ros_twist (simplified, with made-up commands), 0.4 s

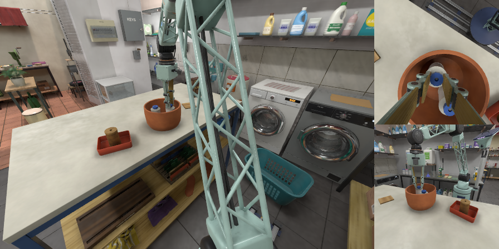R 734 -377 148, 0 0 -100, -40 92 0, 32. Camera 44 147 527, 60 -59 -53, -70 -71 0

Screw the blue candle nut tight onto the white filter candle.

twist: {linear: {x: 0.000, y: 0.000, z: 0.000}, angular: {x: 0.00, y: 0.00, z: -1.52}}
gripper: {position: 0.025}
